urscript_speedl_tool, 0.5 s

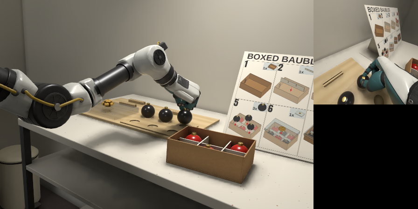R 107 234 909, 7 84 54, 99 0 -14, 1, tips 15 34 124, 16 56 125, 7 45 63, -10 43 56, -22 42 51. Base. Camera 315, 1 25 97, 100 -5 0

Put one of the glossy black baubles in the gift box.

speedl(in_tool([0.003, 0.038, -0.174, -0.17, -0.01, 0.26]), a=5)
rq_move(254)
set_thumb([0.000, 0.000, 0.000])
set_index([0.000, 0.000, 0.000])
set_middle([0.000, 0.000, 0.000])
set_ring([0.000, 0.000, 0.000])
set_little([0.000, 0.000, 0.000])
set_base([0.000, 0.000, 0.000])
